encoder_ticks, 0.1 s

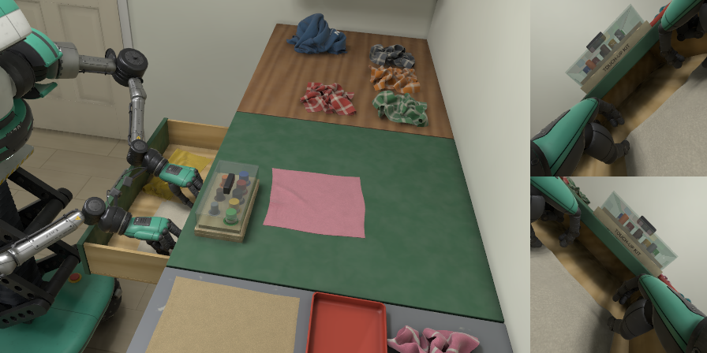R joints 46 42 -62 114 -9 -57 64, 568 -83 748, 45 1 -89, 87 21 44, 29, tips 15 25 125, 23 68 125, 6 71 125, -10 40 66, -21 39 59. L joints 81 49 -102 114 -7 -59 92, 574 108 745, 47 1 -88, -87 20 -46, 31, tips 15 -25 124, 24 -68 125, 6 -73 126, -10 -40 66, -21 -39 60. Torso joints 168. Base. Camera 913 -887 1643, -11 79 -60, 98 18 5
2570,2527,1337,3342,1947,1395,2771,29,15,25,125,23,68,125,6,71,125,-10,40,66,-21,39,59,2969,2604,886,3341,1964,1381,3093,31,15,-25,124,24,-68,125,6,-73,126,-10,-40,66,-21,-39,60,168,0,0,2048

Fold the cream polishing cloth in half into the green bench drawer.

2568,2537,1341,3372,1966,1371,2763,28,15,26,125,23,68,125,6,69,125,-10,40,66,-21,39,59,2975,2618,888,3374,1988,1366,3077,29,15,-25,124,24,-69,125,6,-69,126,-10,-40,66,-21,-39,60,168,0,0,2048
